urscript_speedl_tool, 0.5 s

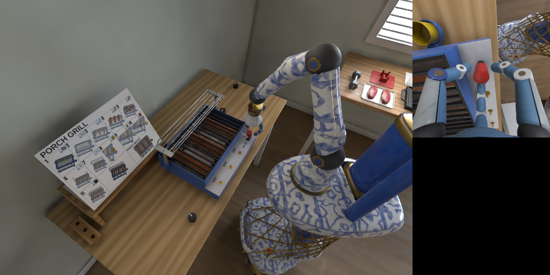R 251 882 759, 4 100 2, 32 1 -95, 42, tips 0 -29 146, 25 15 147, -25 14 146. Base. Camera 1020, 2 77 63, 100 -3 0

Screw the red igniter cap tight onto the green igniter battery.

speedl(in_tool([0.000, 0.000, 0.000, 0.00, 0.00, 0.00]), a=5)
rq_move(198)
set_thumb([0.000, 0.011, 0.000])
set_index([-0.008, -0.006, 0.000])
set_middle([0.008, -0.004, 0.000])
set_base([0.000, 0.000, 0.000])
